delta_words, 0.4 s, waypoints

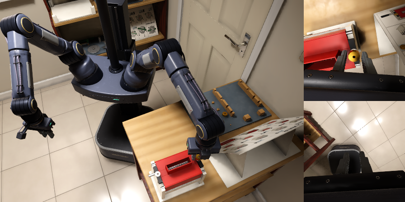R -504 858 485, 0 100 0, -99 0 16, 24. L 163 799 345, -1 100 0, 100 1 4, 34. Base. Camera 969, -2 79 62, 100 3 0

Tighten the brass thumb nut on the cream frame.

R right 0 L right 0 tipaway 0 close 34 B500500500
